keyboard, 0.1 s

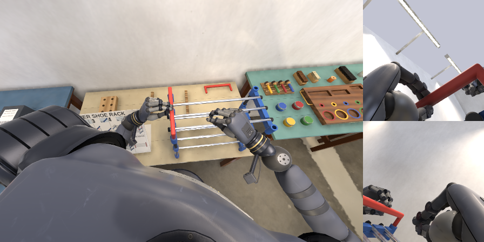R 103 401 214, -64 50 58, -37 -87 34, 0, tips 13 41 124, 24 47 125, 6 51 124, -10 41 61, -21 40 55. L -45 433 269, 99 -3 10, 3 100 0, 11, tips 15 -34 123, 21 -61 125, 8 -61 126, -10 -43 56, -22 -42 51. Base. Head 25 63. Camera 820, 0 89 45, 100 0 0

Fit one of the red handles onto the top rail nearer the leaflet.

L> x11 thumb -2 24 10 index 1 -13 4 middle 3 -12 5
